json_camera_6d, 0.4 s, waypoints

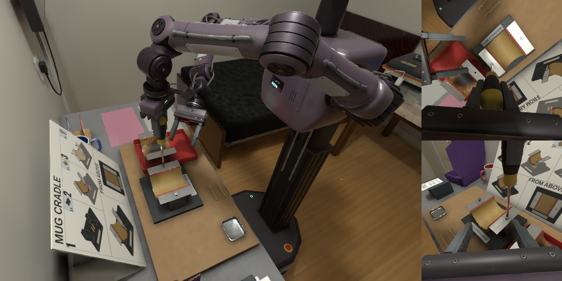R -98 -2 838, -28 90 -33, -96 -24 15, 70. L -152 -33 727, -7 74 67, -35 61 -71, 29. Base. Camera 735, 8 -74 -67
{"right": {"position": [-0.098, -0.002, 0.838], "rotation": [-0.059, -0.362, -0.930, -0.960, -0.236, 0.153], "gripper": 0.070}, "left": {"position": [-0.152, -0.033, 0.727], "rotation": [0.933, 0.287, -0.215, -0.351, 0.609, -0.711], "gripper": 0.029}, "base": [0.000, 0.000, 0.000]}

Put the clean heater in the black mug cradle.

{"right": {"position": [-0.098, -0.003, 0.838], "rotation": [-0.059, -0.361, -0.931, -0.959, -0.237, 0.153], "gripper": 0.070}, "left": {"position": [-0.153, -0.028, 0.731], "rotation": [0.880, 0.362, -0.308, -0.470, 0.565, -0.678], "gripper": 0.000}, "base": [0.000, 0.000, 0.000]}
